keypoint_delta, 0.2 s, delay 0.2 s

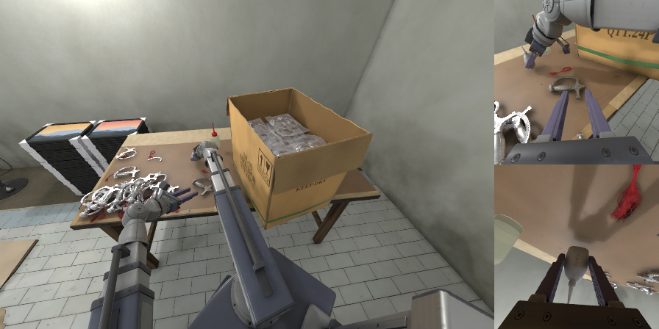R -297 626 751, -51 66 55, -58 20 -79, 45. L -241 582 457, 42 48 77, 88 0 -48, 32. Camera 670, 0 68 74, 100 0 0

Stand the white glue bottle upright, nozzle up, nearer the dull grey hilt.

R495507505506520482511511490 L500499500500501500500501500
